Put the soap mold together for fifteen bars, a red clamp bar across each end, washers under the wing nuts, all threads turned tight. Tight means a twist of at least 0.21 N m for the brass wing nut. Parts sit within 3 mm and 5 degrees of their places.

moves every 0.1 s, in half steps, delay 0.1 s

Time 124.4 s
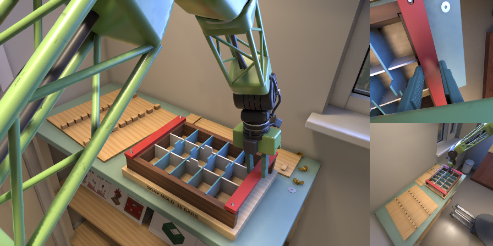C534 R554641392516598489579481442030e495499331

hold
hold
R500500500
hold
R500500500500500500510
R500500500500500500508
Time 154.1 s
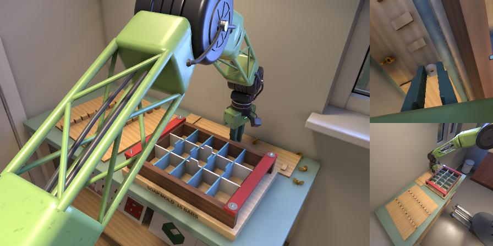C534 R543655450499600497425497434021e497530367

R445512544501506497500
R466516526
R485520511
R495524504
R500518500
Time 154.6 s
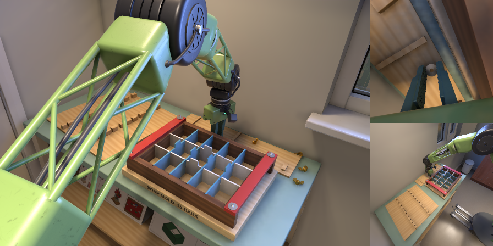C534 R533659458500600497423498437021e492534372

hold
hold
R500500500500500500510
R500500500
hold
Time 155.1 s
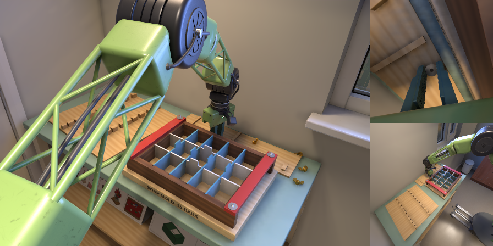C534 R533661458500600497423498437029e492535372

hold
R500498500
R500480500
R500460500500502500500
R500446500502508499500
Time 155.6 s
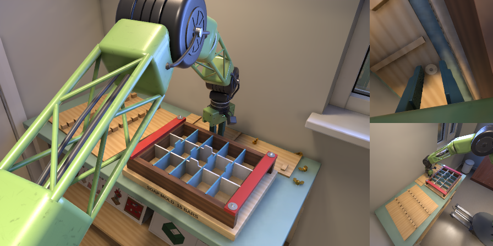C534 R533658458500600497423498437031e492532371

R500448500503514501500
R500470500503512501500
R500498500503506501500
R499510503
R498502501500502500500
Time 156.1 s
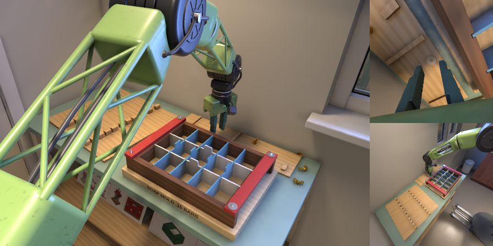C534 R533651459499600500418499443031e491528369

hold
hold
R500516500500494500500
R501532502500490500500
R499544503500490500500
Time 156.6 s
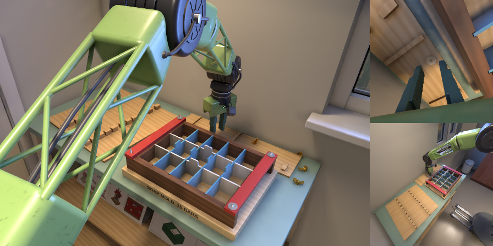C534 R533653459499600500419499442031e491530370

R499542503501492497500
R501532502
R500520500500498500500
R500510500
hold
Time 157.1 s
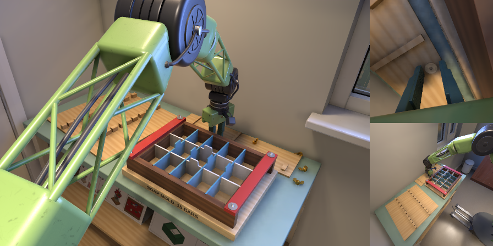C534 R533661459500600500422500438031e492534372

R500504500500500500486
hold
hold
hold
hold
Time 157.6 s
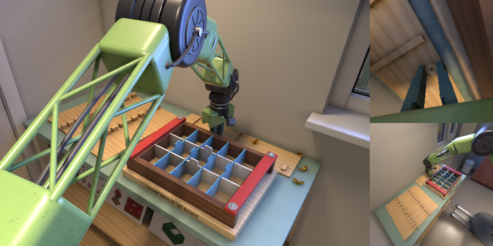C534 R532661459500600500422500437021e492534372

hold
R500500500500500500495
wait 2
R500476500
R497450499
R484424497
R468416492
R444424485
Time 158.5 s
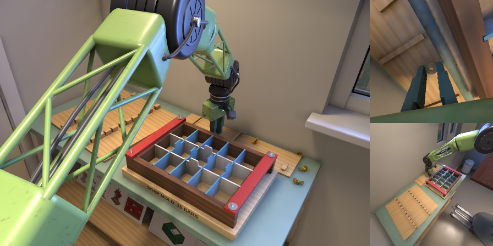C534 R530650459500600500422500438021e488525368

R425442476
R412464468
R409476461
R410484452
R413488442
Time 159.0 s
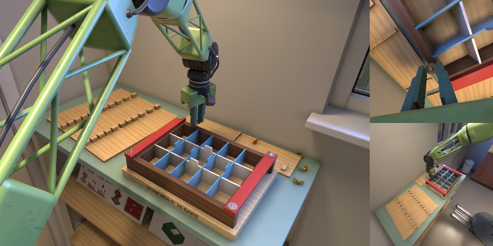C534 R509638450500600500422501438021e474507361

R418488437
R421488433
R422490431
R424490428
R426488428499498498500
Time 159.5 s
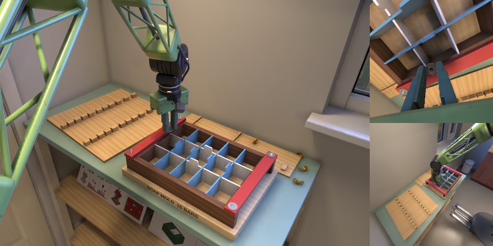C534 R488635433500600500422501438021e462491351

R427490427
R429490427498500501500
R433494432
R449498447
R465504465
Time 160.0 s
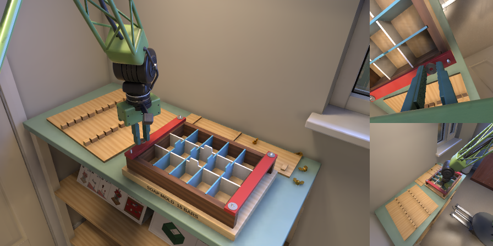C534 R469633414501600500422501437021e452480342

R484506484
hold
R500500500
hold
hold
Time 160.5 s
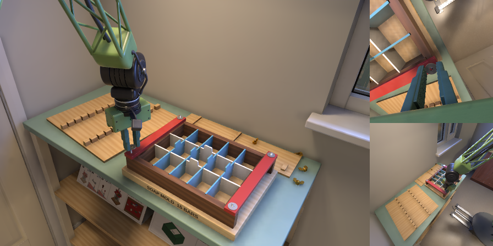C534 R466634411501600500422500437021e450479341

hold
R494510508
R490518516
R492518513
R497510503
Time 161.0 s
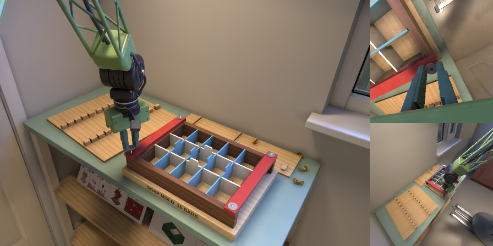C534 R464637413501600499422500437021e450482344

R499508496
R501510496
R501508497
R500506500
R500508500
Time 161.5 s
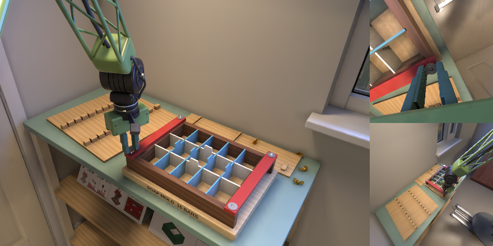C534 R464638412501600500422501437021e450482345

hold
hold
R500498500
hold
R500504500
R501508502500500500510
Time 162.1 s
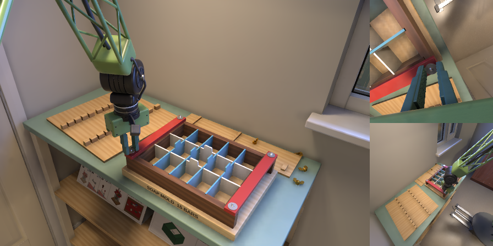C534 R464639412501600500422500437021e450483346

R501508502500500500507
hold
hold
R500498500
R502482499
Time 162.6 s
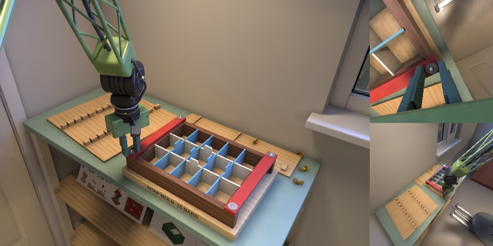C534 R464640413501600500422500437028e450483346

R509466501500500500514
R535466511503498501500
R564478523505498503500
R590492529509498503500
R599500532512498504500
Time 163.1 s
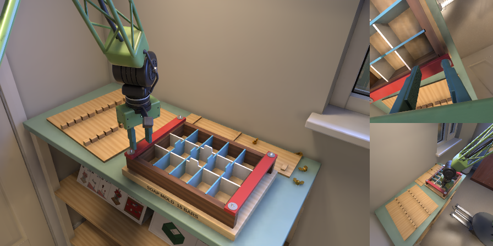C534 R477633417499600503423502436042e458482343

R602504536512498504500
R602506536509496503500
R602504534511496503500
R604504533511498503500
R604504533511498503500
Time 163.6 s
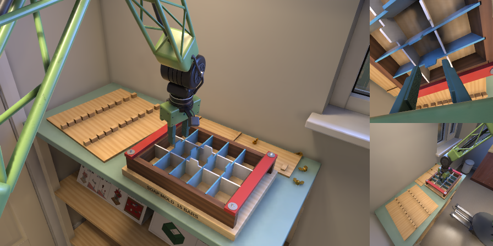C534 R504635426495599513425505434042e476489344

R602504536511496503500
R602506536511496503500
R602506534511498503500
R602504534511498503500
R602504536511498503500
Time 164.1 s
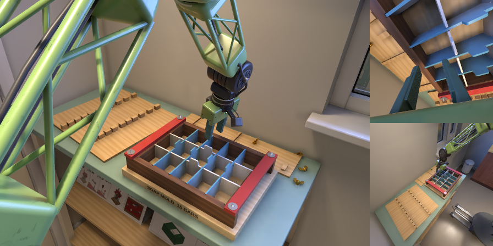C534 R532636435492597522426509433042e493499345

R602506536511498503500
R602506536511498503500
R600512536511498503500
R597520537511498501500
R585536541511498501500
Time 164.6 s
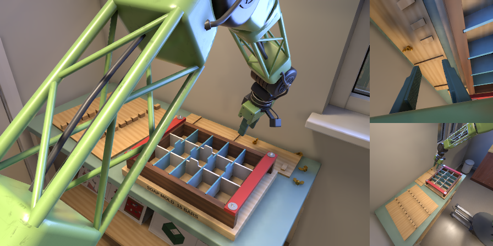C534 R559638445489594531428514432042e510514348

R569548543509498501500
R541550535506498500500
R516538522
R501518510502500499500
hold
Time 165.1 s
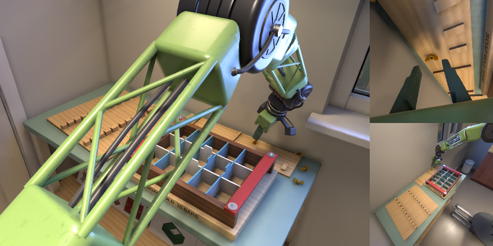C534 R569648452488593535429516432042e518528352

hold
hold
hold
R496516506499500503500
R494530513497500505500
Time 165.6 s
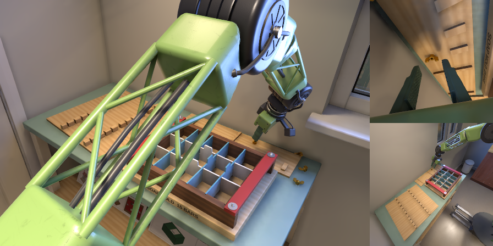C534 R568649453487593535428516432042e518528353

R494532515496500506500
R496520512497500503500
R495514510498500501500
R494522508
R497524505
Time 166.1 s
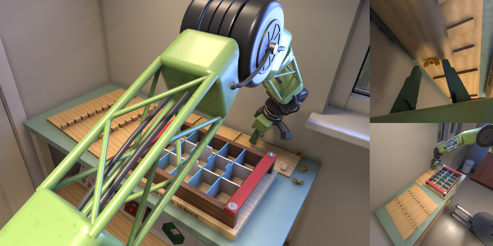C534 R567656456485593533428512432042e519535356

R499520503
R501510502
hold
R500502500500500500482
hold
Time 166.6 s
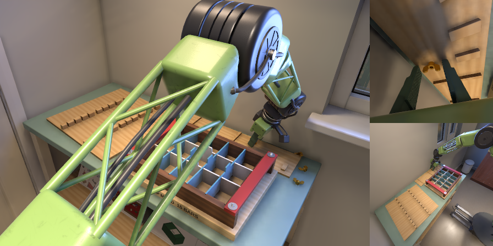C534 R567659456485593532428512432040e519537357

hold
hold
hold
hold
R500500500500500500490
hold
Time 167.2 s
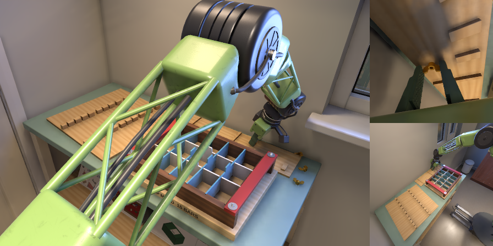C534 R567659456485593532428512432031e519537357

hold
hold
hold
R504476492
R506450479500498500500
R502428455499492498500
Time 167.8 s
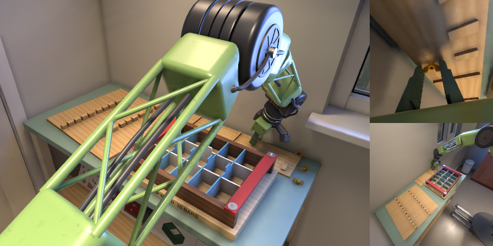C534 R567654454485593533428512431031e519533355

R493426435497484499500
R482432415497474499500
R472448404497466497500
R464466398497460497500
R457476396495458497500
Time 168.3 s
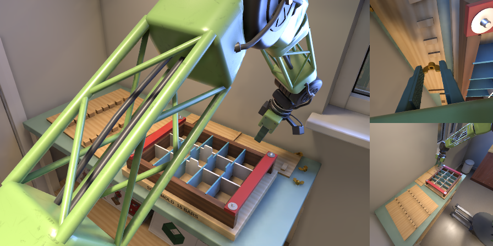C534 R562638432480594527448513416031e516512342

R456484392496456499500
R453488391496454499500
R453490391498454501500
R452490394498454501500
R452490394499456503500
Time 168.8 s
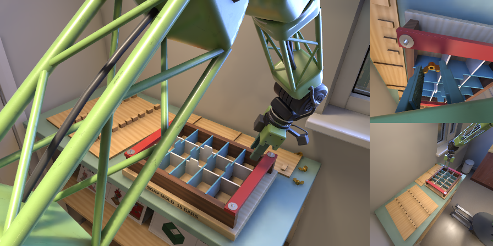C534 R550635404473595516486512402031e512496329

R452488394499456504500
R453488391501454504500
R454488393501454504500
R453490397502456506500
R458492404501460508500
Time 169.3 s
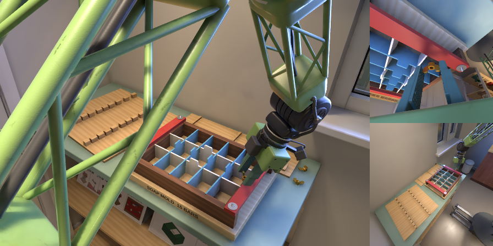C534 R537631376465594505526515404031e508484317

R470500428500470506500
R480506454501480504500
R489508478
R497502492
hold
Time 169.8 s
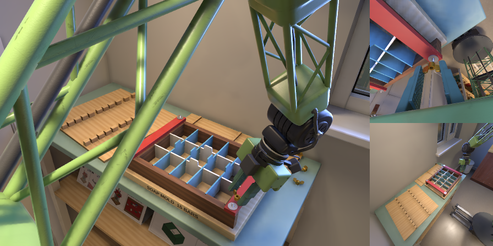C534 R532632364462593500540517410031e508481314

hold
R492508496497500499500
R485514492494500496500
R487516494
R495510497497500499500
R500510500
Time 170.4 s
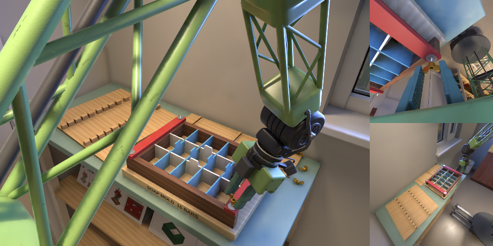C534 R530634363464593498540513409031e507482315

R501510502
R501508502
R500508500
hold
hold
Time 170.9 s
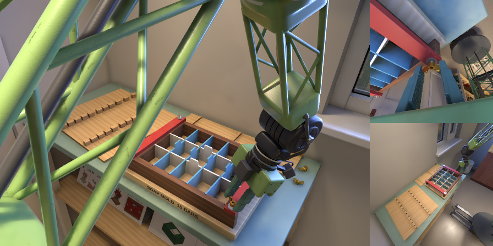C534 R530636363464593498540513409031e507483316

R500504500
R500506500500498500511
hold
R500504500500500500500
hold
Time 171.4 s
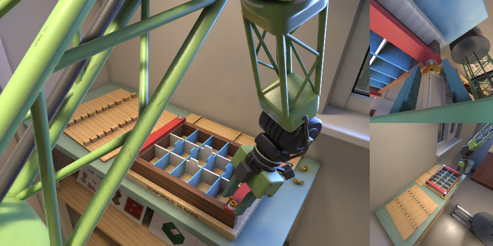C534 R530637363464593497541513410042e508484317

R502500499499500498500
R504498499499500485500
R504494499501502470500
R504488499503502459500
R506488500503502457500
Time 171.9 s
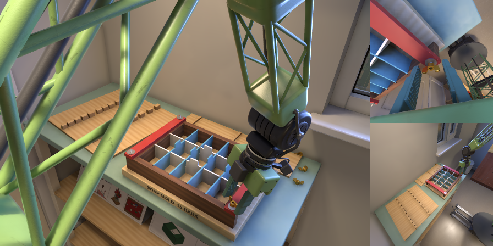C534 R531636363482598498541506409042e500478315

R504490501501502466500
R503492503501502478500
R503498501501500489500
hold
hold
